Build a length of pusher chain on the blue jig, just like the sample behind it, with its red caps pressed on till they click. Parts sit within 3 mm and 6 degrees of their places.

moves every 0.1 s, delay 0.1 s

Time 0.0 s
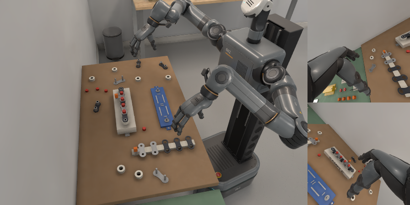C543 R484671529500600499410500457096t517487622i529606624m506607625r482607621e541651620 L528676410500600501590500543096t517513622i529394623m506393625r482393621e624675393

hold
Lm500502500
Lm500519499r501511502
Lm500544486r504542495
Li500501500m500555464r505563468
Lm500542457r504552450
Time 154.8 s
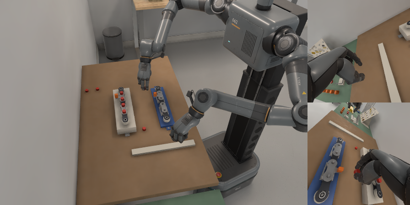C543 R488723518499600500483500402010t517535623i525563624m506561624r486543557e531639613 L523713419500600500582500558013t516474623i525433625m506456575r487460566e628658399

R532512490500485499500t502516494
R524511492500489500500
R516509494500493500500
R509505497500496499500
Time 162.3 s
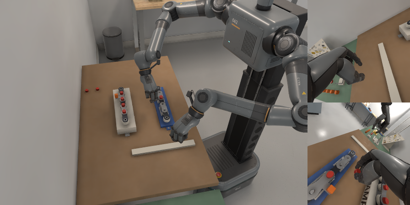C543 R494724500499600500533500406010t517536622i525563624m506561623r486542557e522646597 L523713419500600500582500558013t516474623i525433625m506456575r487460566e628658399

R514505546
R511510539
R508512527t503519492i499489496m500491496
R505511516t503514495i499491497m500494497
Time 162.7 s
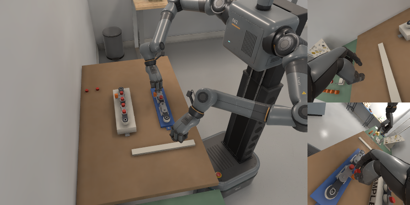C543 R501726520499600500533500406010t516536622i525563624m506561623r486543556e530640612 L523713419500600500582500558013t516474623i525433625m506456575r487460566e628658399

R502508507
hold
R500500500
hold
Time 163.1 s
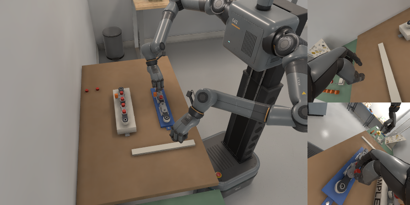C543 R502729524500600500533500406011t517535622i525563624m506561623r486543556e532640614 L523713419500600500582500558013t516474623i525433625m506456575r487460566e628658399

R501500501500500499500
R503504503498500497500
R505507504496500496500
R504508503
R502509502
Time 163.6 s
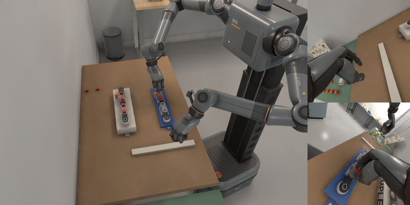C543 R503730525503600497533496406011t517535622i525563624m506561623r486543556e532641614 L523713419500600500582500558013t516474623i525433625m506456575r487460566e628658399

R501510501
R500510500
R500512500
R501513500t501514495
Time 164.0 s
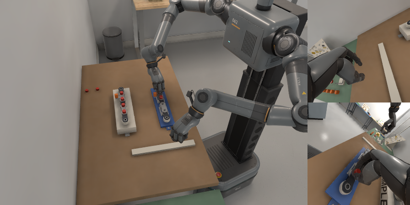C543 R504734525504600496533495406011t517535622i525563624m506562623r486543556e532643614 L523713419500600500582500558013t516474623i525433625m506456575r487460566e628658399

R501511501t501516495
R501509502t502520493i499491498m500493498e498502497
R500503502t503523491i499489497m500491497e499496500
R500497502t503524490
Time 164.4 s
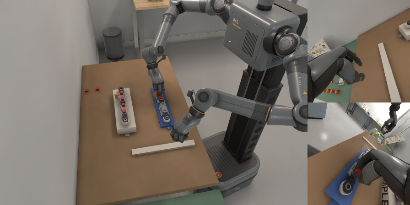C543 R504735525503600496533495406010t517535622i525562623m506561623r486543556e532644613 L524712419500600500582500558013t516474623i525433625m506456575r487460566e628658399

R501496501t503522491i499487496
Rm500489495
R501497500
hold
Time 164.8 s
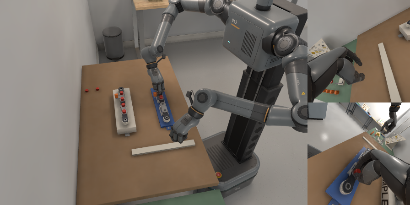C543 R504735525504600496533495406010t517536622i525563624m506562624r486543556e532643613 L523713419500600500582500558013t516474623i525433625m506456575r487460566e628658399

hold
R500499500t502517494i499490497m500492497
Rt501506498i500497499m500497499
Rt500499500i500501500m500501500
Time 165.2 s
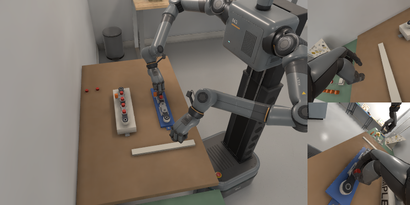C543 R504735525504600496533495406010t517536622i525563624m506562624r486543556e532643613 L523713419500600500582500558013t516474623i525433625m506456575r487460566e628658399

Rt500499500i500501500m500501500
Rt500499500i500502500m500502500
R500498500t500498500i500502500m500502500
R500489500t500497500i500503500m500503500
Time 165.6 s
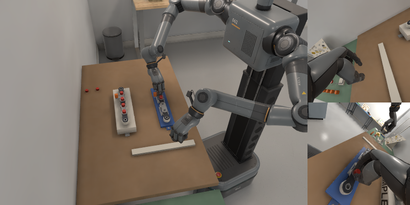C543 R504734525504600496533495406015t516533623i525565625m506564624r486543556e532643613 L523713419500600500582500558013t516474623i525433625m506456575r487460566e628658399

R501478500i500502500
R500471500t500496500r500499504
R500470500t500496501m500501500r500498506
R500474500t500496501r500498508
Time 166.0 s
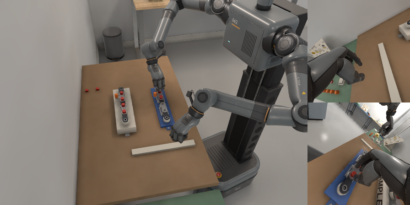C543 R504726525503600496533496406021t516530623i525568625m506567624r487542557e533638615 L523713419500600500582500558013t516474623i525433625m506456575r487460566e628658399

R500482500
R500490500r500500504
hold
hold
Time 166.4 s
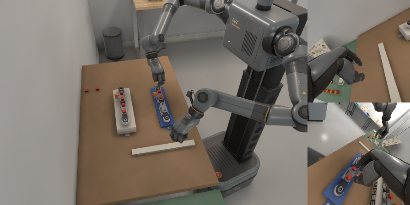C543 R504718525503600497533496406025t516526624i525568625m506567624r487540565e534634617 L523713419500600500582500558013t516474623i525433625m506456575r487460566e628658399

Rr500500501
B501500500
B509500500
B523500500
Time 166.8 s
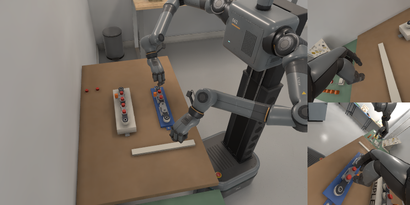C543 R503718525503600497533496406025t516526624i525568625m506567624r487540567e534634617 L523712419500600500582500558013t516474623i525433625m506456575r487460566e628658398

B538500500
B547500500
B551500500
B546500500
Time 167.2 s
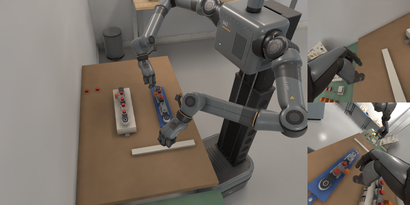C543 R488718518504600497533496406025t516526624i525568625m506567624r487540567e521634611 L507713412500600500582500558013t516474623i525433625m506456575r487460566e615658392

B536500501
B520500501
hold
hold
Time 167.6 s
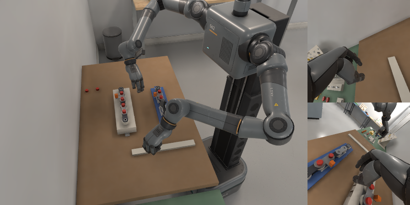C543 R475719512504600497533496406025t516526624i525568625m506567624r487540567e507634604 L495713406501600500582499558013t516474623i525433625m506456575r487460566e601658386

hold
hold
hold
R489500503500507500500t500497500i500502500m500503500
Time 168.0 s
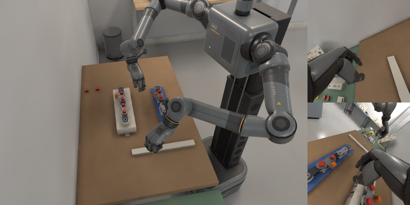C543 R477718513503600497533496406025t516526624i525568625m506567624r487540567e507634604 L496712406500600500582500558013t516474623i525433625m506456575r487460566e601658386

R481498509500515500500
R473496515501522501500i500502500
R467496517501526501500
R464497517500528501500
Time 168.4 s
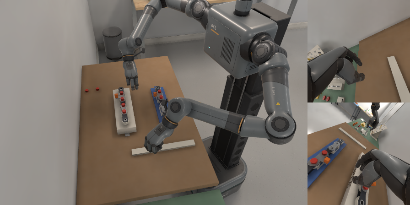C543 R467717517502600497509497400030t516524624i526570625m506570624r487540567e508632606 L496713406500600500582500558013t516474623i525433625m506456575r487460566e601658386

R462498517500528501500
R462499517501528501500
R463499517501528501500
R464499517501528501500
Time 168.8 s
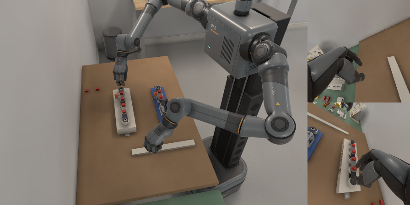C543 R451717525501600497467498406030t516523624i526570625m506570624r487540567e511629608 L496713406500600500582500558013t516474623i525433625m506456575r487460566e601658386

R463500517501529501500
R463502516501529501500
R463506516501528501500
R463516516501528501500
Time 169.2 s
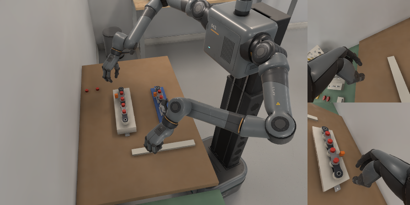C543 R435717532500600498431499428030t516523624i526570625m506570624r487540567e510631607 L496713406500600500582500558013t516474623i525433625m506456575r487460566e601658386

R464526516501528501500
R464532516501528501500
R465533516501527501500e492536481
R468532515501524501500e491532478
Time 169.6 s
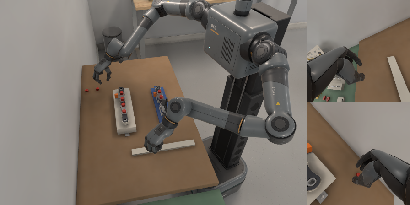C543 R419728539501600499407500463030t516523624i526570625m506570624r487540567e507644603 L496713406500600500582500558013t516474623i525433625m506456575r487460566e601658386

R473527512501521501500
R480519508501516501500
R487512505501511501500
R493507503
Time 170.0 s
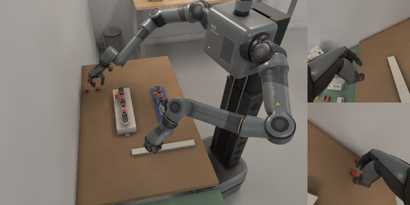C543 R408739544501600500401501490030t516523624i526570625m506570624r487540567e503655594 L496713406500600500582500558013t516474623i525433625m506456575r487460566e601658386

hold
hold
hold
R500506499500501500500
R500512498t501504500i500497500m500498500
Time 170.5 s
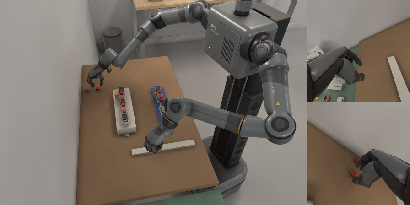C543 R407740545500600500400500492030t516523624i526570625m506570624r487540567e503657592 L496713406500600500582500558013t516474623i525433625m506456575r487460566e601658386

R500514499i500499500m500499500
R500513500t501512498i500495499m500495499r500500498
R500508501t500504500i500496500m500496500r500499500
R501503500t500503500i499491500m500491500r500500501
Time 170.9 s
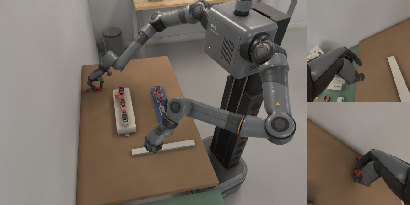C543 R407745545500600500400500493023t517528623i525568624m506568624r487540566e503661589 L496713406500600500582500558013t516474623i525433625m506456575r487460566e601658386

Rt500501501i499491501m500491501r500500501
R500500500t500503500i500495500m500496500
Rt500502499
Rt501514495i500495497m500496497r500500498
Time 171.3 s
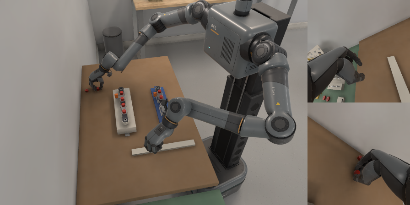C543 R407746545500600500400500493014t517530624i525560625m506560625r487540567e503661589 L496713406500600500582500558013t516474623i525433625m506456575r487460566e601658386

Rt503523491i499489495m500491495r500500497
R501498500t504527489i499486494m500488494r500500497
R503488498i499486495r500500497
R507476496t503525490r500500497
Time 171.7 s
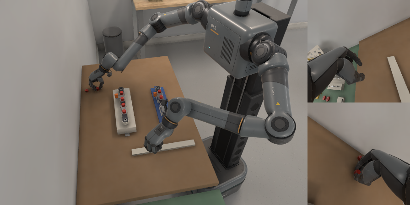C543 R407746544500600500400500493010t517533622i525560624m506560624r487540564e503661589 L496713406500600500582500558013t516474623i525433625m506456575r487460566e601658386

R517468491i499486495r500500497
R527463486r500500497
R533462482e508476522
R535462481r500501497e506475518
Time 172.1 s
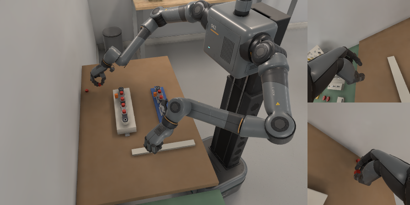C543 R414733541500600500400500493010t516534622i525560624m506560624r487540561e505654597 L496713406500600500582500558013t516474623i525433625m506456575r487460566e601658386

R536466480e506478515
R538470479
R542482477r500501499
R546494475
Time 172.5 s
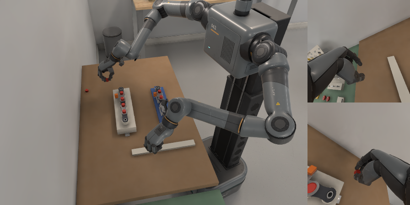C543 R430718532499600500400499493010t516534622i525560624m506560624r487541558e508645604 L496713406500600500582500558013t516474623i525433625m506456575r487460566e601658386

R548499473
R548500473
R548501474
R549503474e498514493
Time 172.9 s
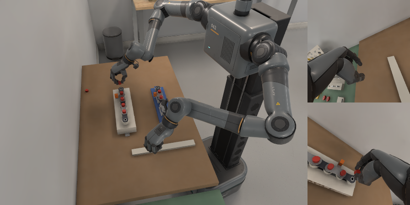C543 R450716521500600500400500493010t516534622i525560624m506560624r487542557e510647605 L496713406500600500582500558013t516474623i525433625m506456575r487460566e601658386

R548507474
R547512475
R548516478
R549516482
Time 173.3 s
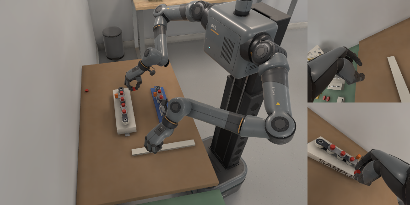C543 R471719510500600500400500493010t516534622i525560624m506560624r487542557e510656600 L496713406500600500582500558013t516474623i525433625m506456575r487460566e601658386

R551516487500499500500e506525489
R551514491e508523491
R548512495500500500500e510521492
R542510498t505524491r500501499
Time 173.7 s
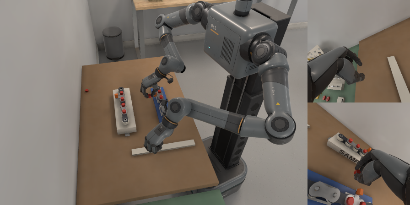C543 R492725503500600500400500493010t516534622i525560624m506560624r487542557e512668596 L496713406500600500582500558013t516474623i525433625m506456575r487460566e601659386

R531507499
R521505500
R511503500
hold
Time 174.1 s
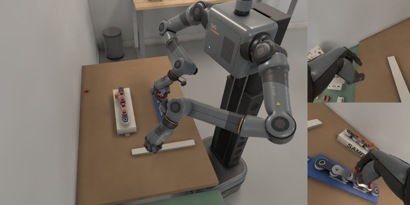C543 R506728502500600500400500493010t518534623i525561624m506560624r486543556e516674593 L496713406500600500582500558013t516474623i525433625m506456575r487460566e601658386

R500500500
hold
R500500499
R502503495499500501500
R503507492498500502500t502524490i499485494
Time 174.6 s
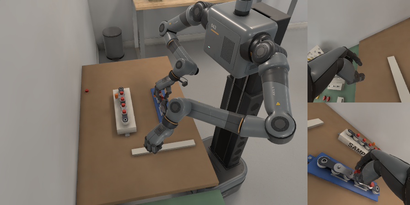C543 R507729502500600500400500493010t518534623i525561624m506560624r486543556e517675593 L496713406500600500582500558013t516474623i525433625m506456575r487460566e601658386

R502509494498500502500
R501509498
R500510500
R500510500
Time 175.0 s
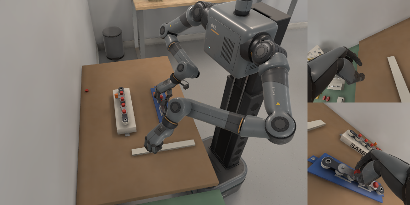C543 R508732500498600498400498493010t517534623i525560624m506560624r486543556e518677591 L496713406500600500582500558013t516474623i525433625m506456575r487460566e601658386

R500511500e499501499
R501512500e499501499
R501512500
R501509501t503525490i499487495
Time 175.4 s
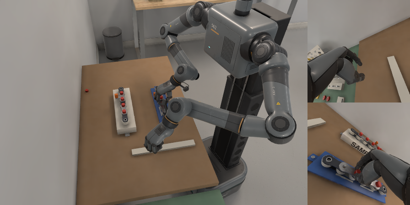C543 R508735500497600497400497493010t517533623i525560624m506560623r486543556e518678591 L496712407500600500582500558013t516474623i525433625m506456575r487460566e601658386

R501503500 L499501499
R500497500
R500496500
hold
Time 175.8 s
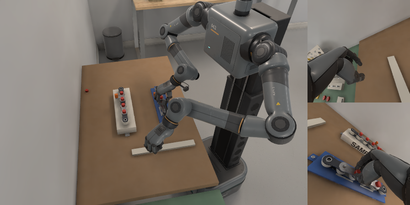C543 R508735500498600498400498493010t517534623i525560624m506560624r486543556e518678591 L496713406500600500582500558013t516474623i525433625m506456575r487460566e601658386

L500499501
hold
hold
R500499500t502519493i499490496m500491496
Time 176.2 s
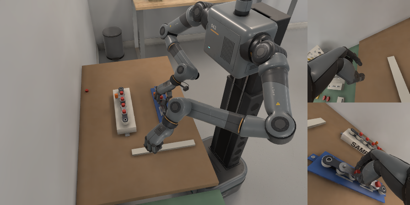C543 R508734500498600498400498493010t517534623i525560624m506560624r486543556e518678591 L496713406500600500582500558013t516474623i525433625m506456575r487460566e601658386

Rt501507498i500496499m500497499
Rt500499500i500501500m500501500
Rt500499500i500501500m500501500
Rt500499500i500501500m500502500
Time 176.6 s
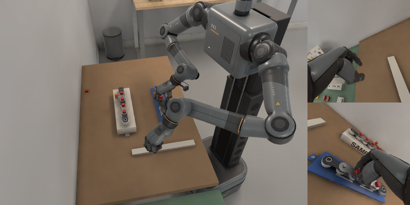C543 R508734500498600498400498493013t517532623i525562625m506561624r486543556e518678591 L496713406500600500582500558013t516474623i525433625m506456575r487460566e601658386

R500498500t500498500i500502500m500502500
R499488500t500495500i500505500m500505500r500499502
R495478501500501500500t500497500i500503500m500503500r500498504
R479478503499504500500t500494500i501506500m500506500r500499505e491488504
